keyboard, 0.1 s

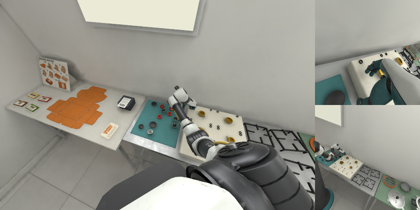R 246 664 542, 0 100 0, 96 0 29, 64, tips 15 7 124, 24 86 126, 6 86 125, -10 41 65, -21 39 60. Base. Head -26 49. Camera 760, 0 75 66, 100 0 0

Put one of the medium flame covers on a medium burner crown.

> a13 f10 w5 q2
